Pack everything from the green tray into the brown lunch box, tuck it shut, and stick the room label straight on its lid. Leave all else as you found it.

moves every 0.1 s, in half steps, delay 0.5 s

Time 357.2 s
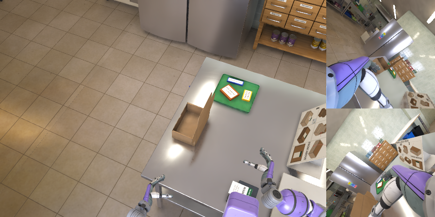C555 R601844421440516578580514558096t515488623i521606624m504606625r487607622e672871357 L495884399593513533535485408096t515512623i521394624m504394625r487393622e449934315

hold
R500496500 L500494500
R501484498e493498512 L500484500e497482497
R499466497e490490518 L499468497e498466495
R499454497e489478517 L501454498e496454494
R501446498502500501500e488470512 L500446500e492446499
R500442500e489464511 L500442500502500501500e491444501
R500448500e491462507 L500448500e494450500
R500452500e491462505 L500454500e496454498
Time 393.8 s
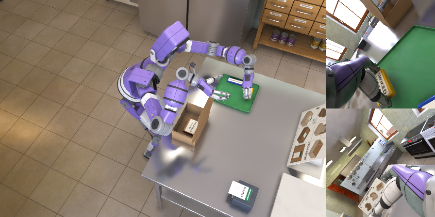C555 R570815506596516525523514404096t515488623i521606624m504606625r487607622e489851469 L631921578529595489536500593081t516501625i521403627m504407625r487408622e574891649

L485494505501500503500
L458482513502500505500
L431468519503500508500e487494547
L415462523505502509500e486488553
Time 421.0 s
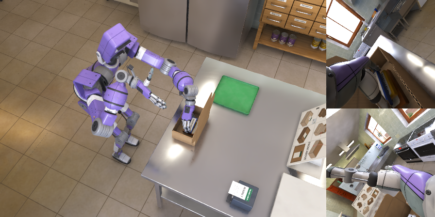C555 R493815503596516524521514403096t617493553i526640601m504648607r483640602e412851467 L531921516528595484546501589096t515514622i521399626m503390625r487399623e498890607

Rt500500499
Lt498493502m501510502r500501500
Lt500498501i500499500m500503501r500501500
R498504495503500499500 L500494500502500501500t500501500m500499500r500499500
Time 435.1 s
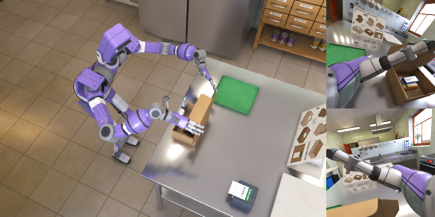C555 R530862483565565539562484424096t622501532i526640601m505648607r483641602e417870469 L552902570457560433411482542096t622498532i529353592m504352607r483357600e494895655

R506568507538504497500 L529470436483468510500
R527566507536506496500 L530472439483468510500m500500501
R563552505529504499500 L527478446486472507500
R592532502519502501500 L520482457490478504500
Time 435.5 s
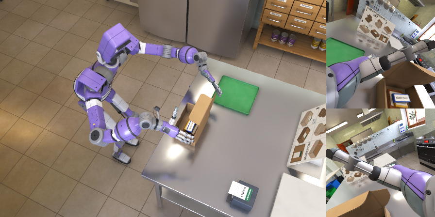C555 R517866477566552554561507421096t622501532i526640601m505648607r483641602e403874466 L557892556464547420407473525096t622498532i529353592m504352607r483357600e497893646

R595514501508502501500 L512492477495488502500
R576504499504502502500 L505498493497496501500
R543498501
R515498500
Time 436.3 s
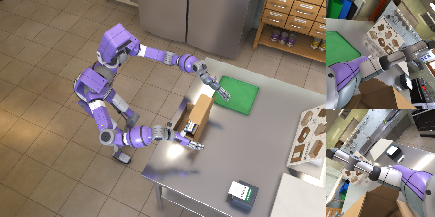C555 R535883479569528566557534426096t622501532i526640601m505648607r483641602e417884473 L567883536489530405406465500096t622498532i529353592m504352608r483357600e500893630

R526498526501498507500e530486511 L492498466502498505500
R516500529498498499500e511496505 L485500474499498497500m500500501
R495500522492500488500 L478500491495498487500
R477504519489500480500 L471502507490500478500
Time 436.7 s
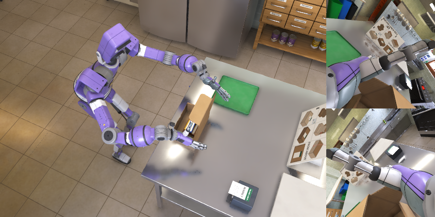C555 R538883479569528566557535425096t622501532i526640601m505648607r483641602e419883473 L567883536489529405406465500096t622498532i529353592m504352607r483357600e500893630

R473500519489500476500 L468500510486500477500
R471504518490500478500 L468504510489500480500r500501501
R473504517494500484500 L470504509493500486500r500502502
R481502518500498496500r500499501 L475504503499502497500m500500499
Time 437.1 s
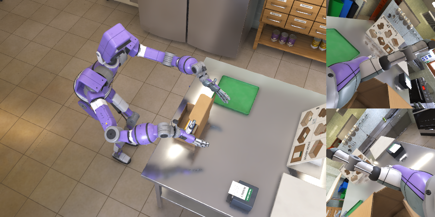C555 R541883482568530567557537426096t622501532i526640601m505648607r483641602e422882475 L566883532490530405407464499096t622498532i529353592m504352607r483357600e500893627

R488500519505498509500 L479502498503502508500r500502502e502496505
R491498520509500515500r499498502 L481498494506500516500e509488499
R495498522509500515500r500498503 L478498491506500516500r500501501
R495496526509498515500r500497503 L475496487506502516500
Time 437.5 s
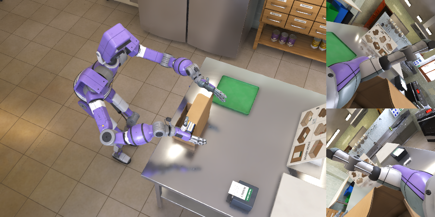C555 R536883486573525564561520423096t622501532i526640601m505648607r483641602e414888473 L559883534495523403402479500096t622498532i529353592m504352608r483357600e495901633

R498494532509498515500r501497503 L474494485506502516500m500500501
R498496536506504511500 L471496481504496510500
R499500539503510503500r501500500 L468500478502490505500
R502502542500516500500r501502498 L468502473500484500500
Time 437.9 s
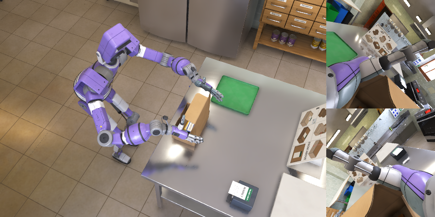C555 R533883489572526564560523423096t622501532i526640601m505648607r483641601e411888472 L555883535494525403403477500096t622498532i529353592m504352607r483359602e495902635

R508502542499520497500r501503496e523516516 L472502469500480500500r500501501
R514502538499522497500r500504495 L480502465500478500500m500500499
R517504533501520498500r499503496 L486504466498480499500
R523506523r498501499 L496506468498488499500
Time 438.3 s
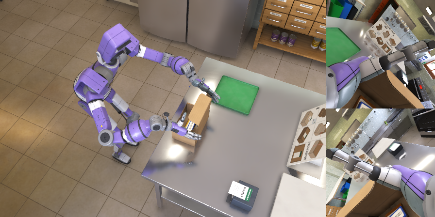C555 R531882494570529565557532424096t622501532i526640601m505648607r483639604e413887472 L550882532493528404405468498096t622498532i529353592m504352607r483359602e496901633

R528510512500504500500r497498503 L506510474
R518512510500500496500i500498502r499497504 L501512481497498497500
R502512516498500490500 L491512490495500491500m500500501
R487516521494498482500i498495504r502496504 L477514497489502485500m500502503
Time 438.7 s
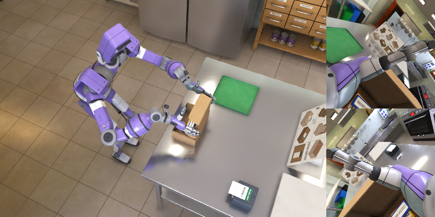C555 R532882502579529554546531417096t622501532i526640602m505648607r484642600e417890475 L545882527506528404406468485096t622498532i529353592m504352608r483359602e494904626

R479518524493496475500i496494506r503494506 L470518505483502480500m500502503e469542528
R477520523493496475500i495491509m499500501r504492508 L470520505483504480500m500504504
R483518521494496478500i494490510r504490509 L473518502485504483500m499505505
R487518521496496479500i494490510r504489510e473536513 L476518501485504483500
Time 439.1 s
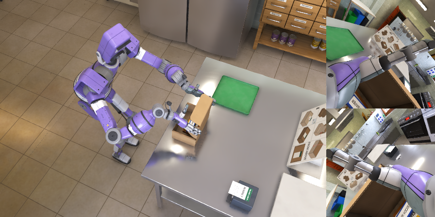C555 R536883504582528549541530414096t622501532i527642599m505648607r482643600e421893479 L545883523513527405407470479096t622498532i529353592m504352606r483356599e492905621

R486520522496494479500i494489510r503489509 L476520501485504485500
R482524527495494476500i495490508m501500500 L473524502484504482500
R477530529495494472500i496497503r503492506 L468530504481506479500m499504504
R474532530495492476500i497500499r503495504 L465534505484506482500
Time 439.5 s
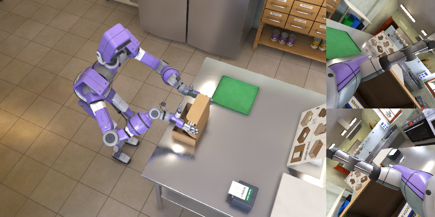C555 R532886506586518547544517412096t622501532i527641600m504648607r483642601e415900480 L540886524517518403404482480096t622498532i529353592m505350605r484355598e487913626

R477532529498492484500i498502497r502496503 L466532503489506489500
R479528524502494494500i500505494r499496504 L469528502494506498500e468518515
R482526523505494504500i502505494r497497504 L471526503499506508500m497505505r497505506e482508516
R484526522505496509500i503505494r494495505 L473528502502504512500m497504504e488506514
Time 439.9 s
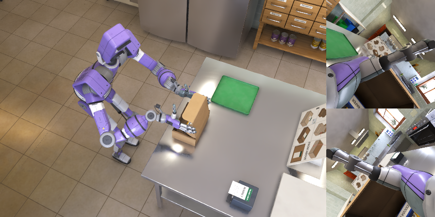C555 R527889508589508545545505411096t622501532i525637604m504648607r483638604e408908483 L536888527519507402402495480096t622498532i529353592m505349605r484355597e479920630

R484528517507496509500i505504494m499499500r491492508 L474530500502504512500m497504504e488506512
R486528514507496509500i505502496m498498501r489488510 L477530499502504512500
R488530512507496509500i500497503m498497501r489487510 L481528499502504512500r499505506
R491532511i498496505m498497502r491489509 L484530496502504510500m497504504r500505506
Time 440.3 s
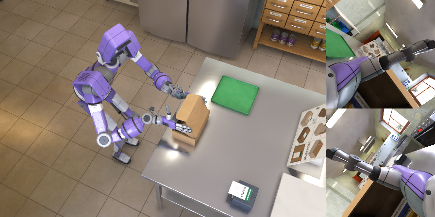C555 R521894512589499546546496411096t622501532i525642599m505648607r486641601e400918490 L530893529519499402402505481096t622498532i529353592m506348604r485354596e468928633

R493530512507496505500i497498503m497497503r497490508e488504502 L487530495m496504504
R495528511i496501499m495497504r506493506e491506507 L488528493m494504504r500504504
R497526507i495503496m493494507r514495504e491510511 L492524492
R496514498i496503495m491494507r514498501e490508509 L498514499m493504504r500502503
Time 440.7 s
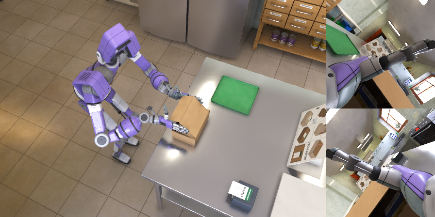C555 R517898514588502547547499412096t622501532i529646594m505648606r482643600e396918490 L526898532519501402402501481096t622498532i529353592m506349604r483354597e465929636

R494500489i498503495m491492508r513502498e488500497 L503504508
R491488479i502502497m496492507r510505495e486488486 L509494519
R488484471i503500501m502496503r504505496e484478476 L514488528m498503503r499503503
R481482457i503499502m503500499r497505496e473470467 L523484542500502504500m499501502
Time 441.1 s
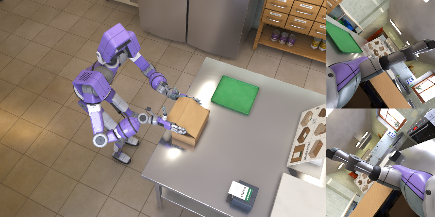C555 R515903515588504547547501412096t622501532i526643598m506650605r476637605e393920490 L524903533519503402402499481096t622498532i529353592m509348603r484355598e462931637

R474480443i502498503m502504496r495501499e466460457 L530484554501502503500
R477468456495496507500i501496504m502505496r494498501 L526488548506504496500m499501500
R483452473488492514500i500498502m501503497r496498502 L522492535511508489500
R484436480483488521500i500499501 L523494529516514483500
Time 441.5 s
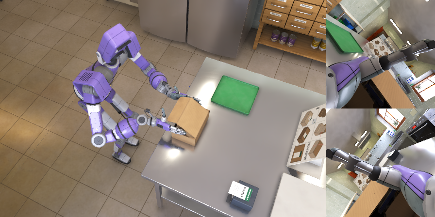C555 R513903513588504548548503412096t622501532i523644597m500646610r489638604e391920490 L524903535518503402402498482096t622498532i529353592m503351606r485357600e462930640

R483426480478486526500 L525496532519518480500
R480422481478484527500 L528494538522518479500
R480424481480484526500 L527496539522516479500
R483438484484488522500 L526496537520516478500
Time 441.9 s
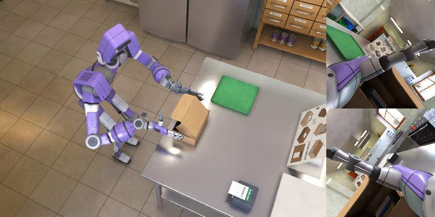C555 R509900504587505548548504413096t622501532i526642600m503646609r486642601e385911481 L528900544516504401401497483096t622498532i529353592m502351608r484359602e468925651

R488450488487490516500 L525494534520516478500
R493474495 L521494528518514484500
L516496520513510490500
L509498510507504494500
